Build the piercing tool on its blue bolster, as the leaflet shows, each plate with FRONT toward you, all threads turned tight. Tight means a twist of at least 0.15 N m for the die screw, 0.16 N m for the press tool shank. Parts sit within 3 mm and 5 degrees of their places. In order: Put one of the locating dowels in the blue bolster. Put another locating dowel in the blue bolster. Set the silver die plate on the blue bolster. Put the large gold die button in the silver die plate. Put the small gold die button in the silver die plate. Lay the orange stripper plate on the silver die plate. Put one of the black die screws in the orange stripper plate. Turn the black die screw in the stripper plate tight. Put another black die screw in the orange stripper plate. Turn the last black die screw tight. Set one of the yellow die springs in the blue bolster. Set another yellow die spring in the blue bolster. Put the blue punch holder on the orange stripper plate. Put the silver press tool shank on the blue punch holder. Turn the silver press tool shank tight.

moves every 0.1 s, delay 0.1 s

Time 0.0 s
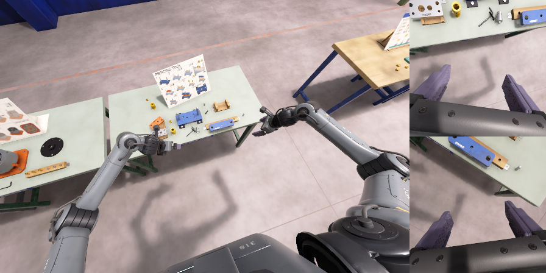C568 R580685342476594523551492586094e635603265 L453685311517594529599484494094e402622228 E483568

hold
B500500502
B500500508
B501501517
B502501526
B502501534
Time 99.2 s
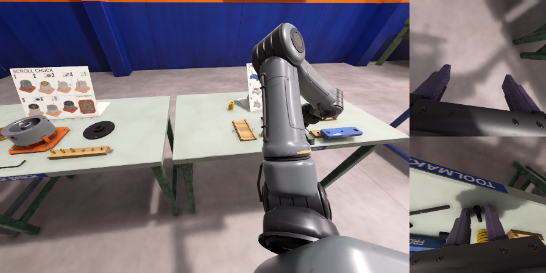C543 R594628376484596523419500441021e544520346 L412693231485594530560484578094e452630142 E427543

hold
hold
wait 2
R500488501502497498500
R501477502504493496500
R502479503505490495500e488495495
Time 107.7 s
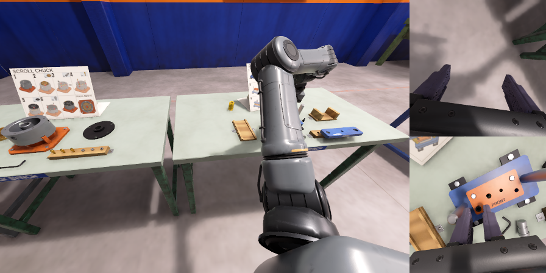C543 R606603413502598520599500487022e547526350 L412693231485594530560484578094e452630142 E427543

R500506499484500502500e537505499
R500504499490500501500e524504498
Re510500498
R499501500499500500500
hold
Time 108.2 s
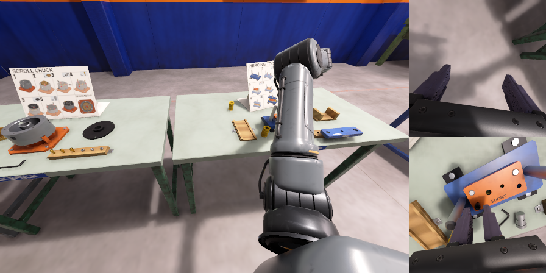C543 R606605413500600500599500487022e562527349 L412692231485594530560484578094e452630142 E427543

R500500500
hold
hold
hold
R500500500500479500497
R500500500500458500500e501501501
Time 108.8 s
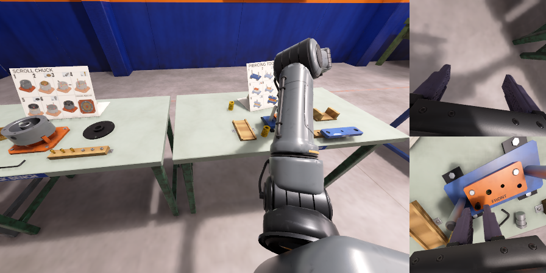C543 R606605413500600500599500487022e562527349 L412692231485594530560484578094e452630142 E427543

R500500500500452500500e502499500
R500500500500451500500e501499500
R500501500500451500500e500499500
R499500500500451500500e501500500
R500500500500451500500e500501500
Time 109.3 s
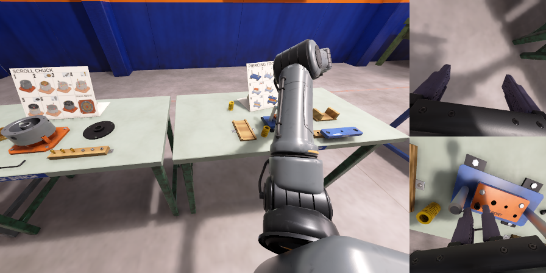C543 R606606413500600500566500575019e562528350 L412693231485594530560484578094e452630142 E427543

R500500500500451500500e500500500
R500500500500451500500e500498499
R500500500500451500500e500500500
R500500500500452500500e500500500
R500500500500451500500e500501500
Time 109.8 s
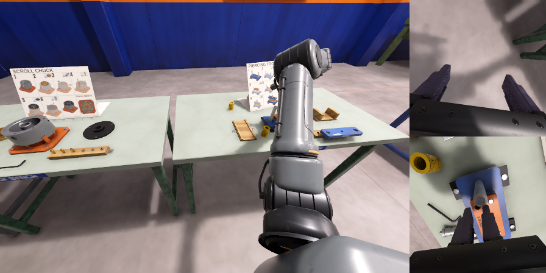C543 R606606413500600500488500599019e562528350 L412693231485594530560484578094e452630142 E427543

R500500500500451500500e500501500
R500501500500455500500e499501501
R500508499500472500500
R500516499
R499516499
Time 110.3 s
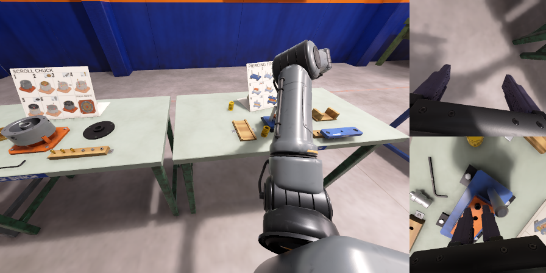C543 R606608413500600500420500559019e561530351 L412693231485594530560484578094e452630142 E427543

R500512500500500500500
R500506500
hold
hold
R500500500500500500481
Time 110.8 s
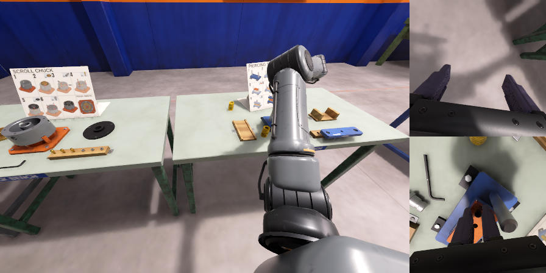C543 R606612413500600500419500559019e560531352 L412693231485594530560484578094e452630142 E427543

hold
hold
hold
hold
hold
R500500500500504500500
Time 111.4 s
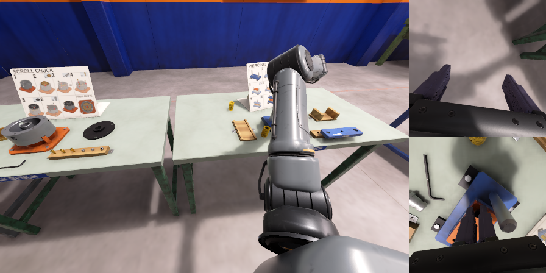C543 R606612413500600500419500559011e560531352 L412693231485594530560484578094e452630142 E427543

R500500500500522500500
R500500500500542500500
R500500500500551500500
R501500500500552500500
R501500500500551500500
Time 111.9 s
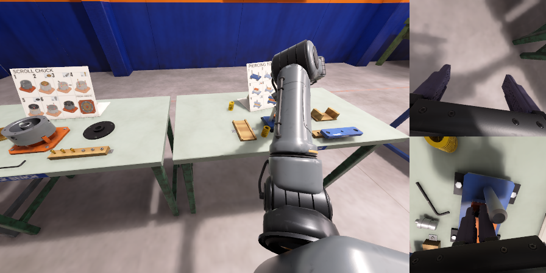C543 R606613413500600500461500592011e561527350 L412693231485594530560484578094e452630142 E427543

R501500500500552500500
R501500500500552500500
R500500499500552500500
R500500499500552500500
R500500499500552500500
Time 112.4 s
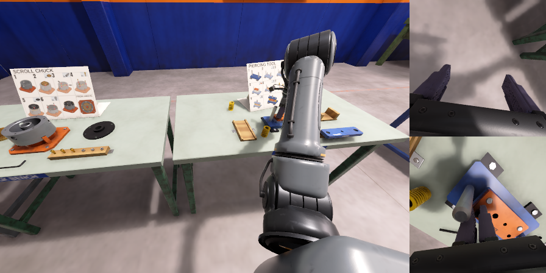C543 R606613413500600500557500582011e565522345 L412693231485594530560484578094e452630142 E427543

R500500499500552500500
R500500499500552500500
R500500499500551500500
R500500499500551500500
R500500499500552500500
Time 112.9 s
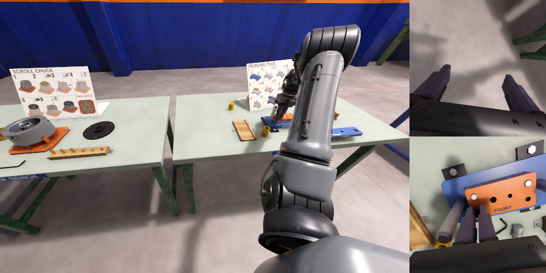C543 R606613413500600500600500496011e570518340 L412693231485594530560484578094e452630142 E427543

R500500499500552500500
R499500499500552500500
R499500499500552501500
R499500499500551501500
R499500499500551500500
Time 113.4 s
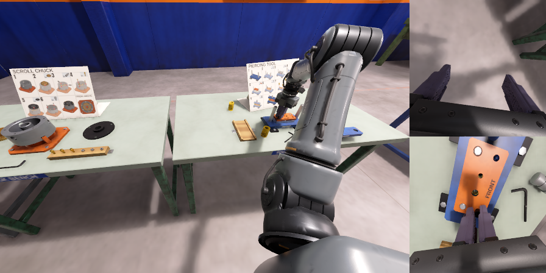C543 R606613413500600500541500409011e578518337 L412693231485594530560484578094e452630142 E427543

R499500499500552500500
R499500499500552501500
R499500500500552501500
R499500500500552501500
R499500500500551501500e509508501
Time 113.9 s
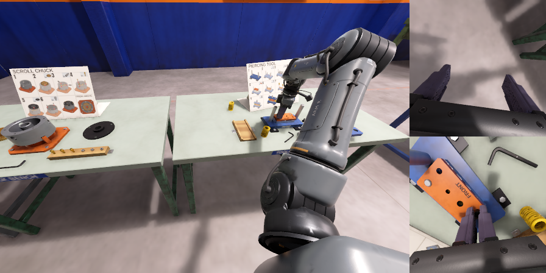C543 R606613413501600500445501416011e585522336 L412693231485594530560484578094e452630142 E427543

R499500500500551500500
R499500500500552500500
R499500500500552501500
R500500500500552501500
R500500500500551500500
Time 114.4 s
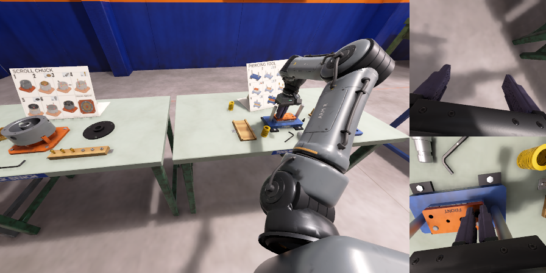C543 R606613413501600500400501491011e589526337 L412693231485594530560484578094e452630142 E427543

R500500500500552500500
R500500500500548500500e508511501
R500500500500530500500
hold
hold
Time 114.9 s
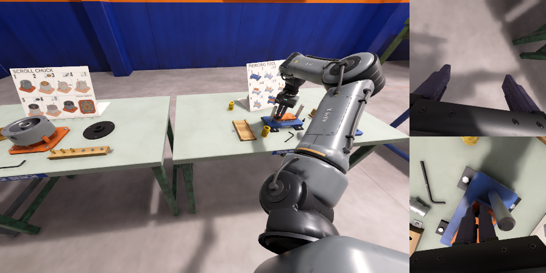C543 R606613413500600499428501569011e593533338 L412693231485594530560484578094e452630142 E427543

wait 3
R501500500
hold
hold
R501500500500500500510
R501500500500500500509
hold
hold
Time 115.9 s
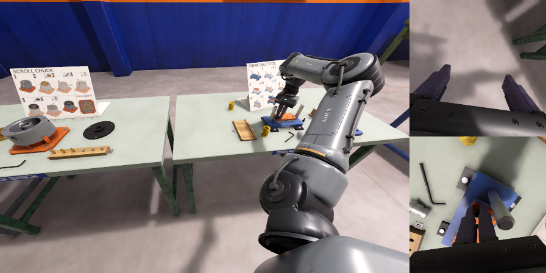C543 R606613413500600499428501570014e593533339 L412693231485594530560484578094e452630142 E427543

hold
hold
R500500500500489500500
R501500500500468500500
R501500500500453500500
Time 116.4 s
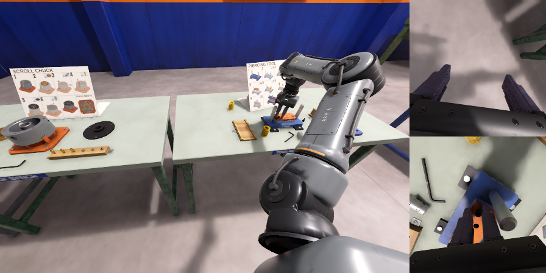C543 R606613413500600500419500559020e593532339 L412693231485594530560484578094e452630142 E427543

R500501500500449500500e491486496
R500500500500449500500
R500499500500450500500
R500500500500449500500
R500500500500449501500
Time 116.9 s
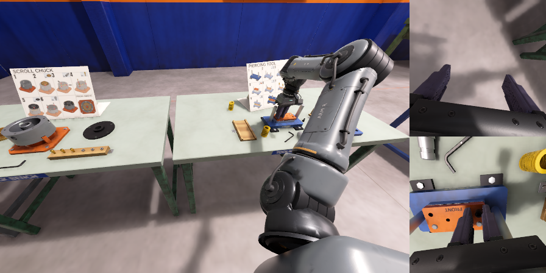C543 R606613413501600500406500467020e588526337 L412693231485594530560484578094e452630142 E427543

R500500500500450500500
R500500500500449500500
R500500500500449500500
R500500500501450500500e487491499
R500500500501450500500
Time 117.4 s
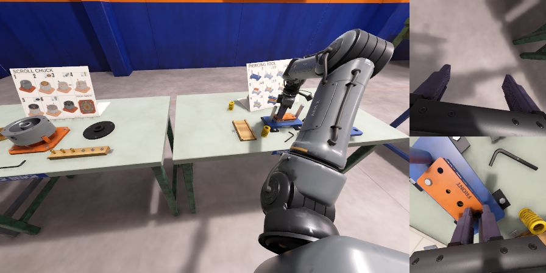C543 R606613413500600500476500403020e582521337 L412693231485594530560484578094e452630142 E427543

R500500499500449500500
R500500500500449500500
R500499501500450500500
R500499500500450500500
R500500500500449500500
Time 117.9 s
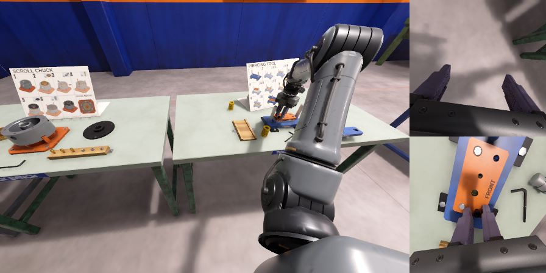C543 R606612413500600500567500426020e575518337 L412692231485594530560484578094e452630142 E427543

R500501500500449501500
R500501500500449501500
R500500500500450500500
R500499500500450500500
R500500500500449500500
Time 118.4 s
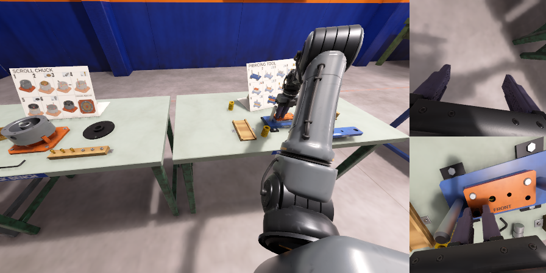C543 R606613413500600500597500524020e569519341 L412692231485594530560484578094e452630142 E427543

R501500500500449500500
R500500500500450500500
R500500500500450500500
R500500500500449501500
R500500500500450501500
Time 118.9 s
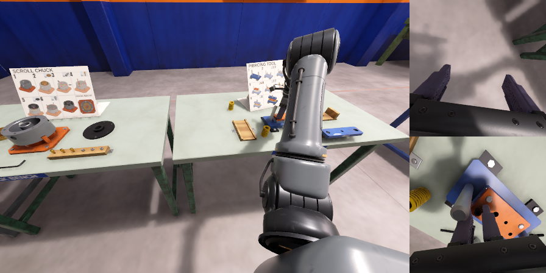C543 R606612413500600500543500590020e565521344 L412692231485594530560484578094e452630142 E427543

R500500500500450500500
R500500500500449500500e493513512
R500501500500450500500
R500500500500450500500
R499500500500461500500
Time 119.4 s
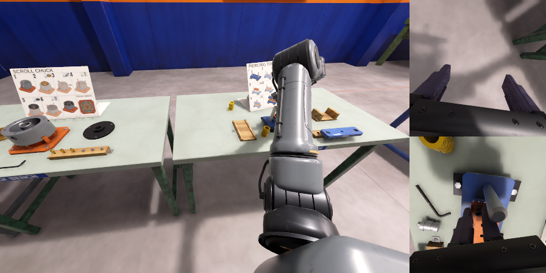C543 R606613413500600500449500586020e561527350 L412693231485594530560484578094e452630142 E427543

R499500500499482500500
R500500500500496500500
hold
R500500500500500500480
R500500500
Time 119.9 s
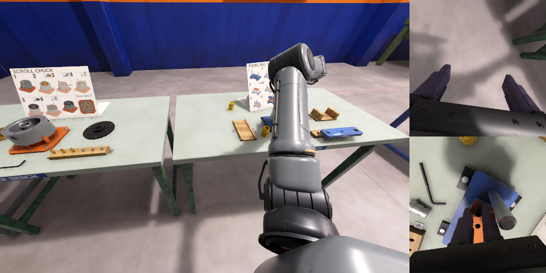C543 R606613413500600500428500570020e560530352 L412693231485594530560484578094e452630142 E427543

hold
hold
hold
hold
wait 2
R501500499500512500500
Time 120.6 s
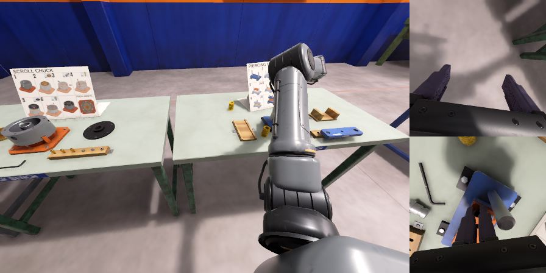C543 R606613413500600500428500570011e560530352 L412693231485594530560484578094e452630142 E427543

R501500499500533500500
R501500499499547500500
R501500499500551500500
R501500499500551500500
R501500499500551500500
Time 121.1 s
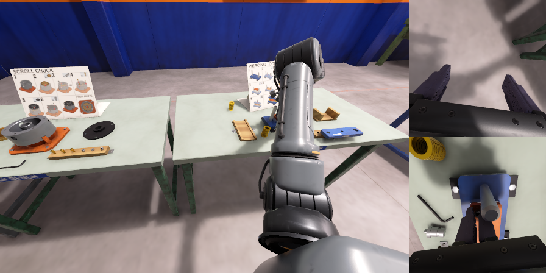C543 R606613413500600500482500598011e562526348 L412693231485594530560484578094e452630142 E427543

R501500499500551500500
R501500499500551500500
R501500499500551500500
R501500499500551500500
R501500499500551500500
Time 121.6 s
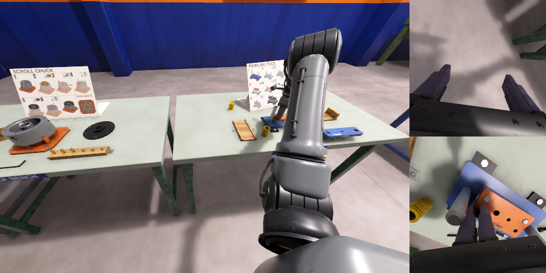C543 R606613413500600500572500569011e566521344 L412693231485594530560484578094e452630142 E427543

R501500499500552500500
R501500499500551500500
R501500499500551500500
R501500499500551500500
R501500499500551500500
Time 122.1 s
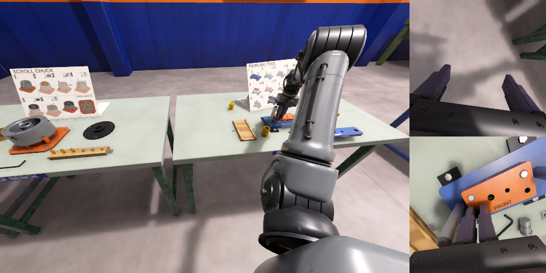C543 R606613413500600500598500478011e571518339 L412693231485594530560484578094e452630142 E427543

R500500499500551500500
R500500499500550500500
R500500499500551500500
R500500499500551500500
R500500499500551501500
